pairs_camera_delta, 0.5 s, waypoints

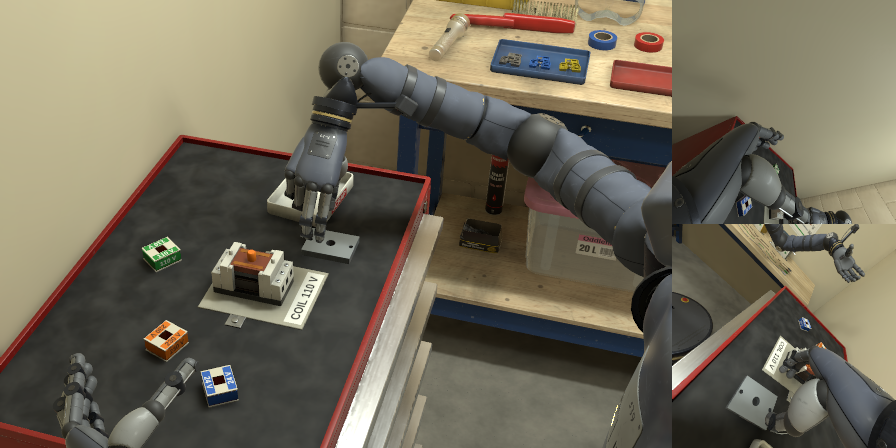R -20 -10 1394, -8 77 63, -29 59 -75, 60, tips 15 10 124, 24 84 126, 6 84 126, -10 41 66, -21 39 60. L -196 139 900, 18 -72 67, 95 -3 -30, 96, tips 15 12 123, 21 -106 124, 4 -106 125, -13 -107 122, -28 -104 102. Camera 918, 0 -79 -61

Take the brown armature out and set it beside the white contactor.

R: position x=-74 y=+15 z=-68 rotation rx=+5.2 ry=-10.2 rz=+13.0 grip=-11 thumb thumb_x=+0 thumb_y=+7 thumb_z=+0 index index_x=+0 index_y=-5 index_z=+0 middle middle_x=+0 middle_y=-6 middle_z=+0 ring ring_x=+0 ring_y=+0 ring_z=+1 little little_x=+0 little_y=+0 little_z=-1 | L: position x=+0 y=+0 z=+0
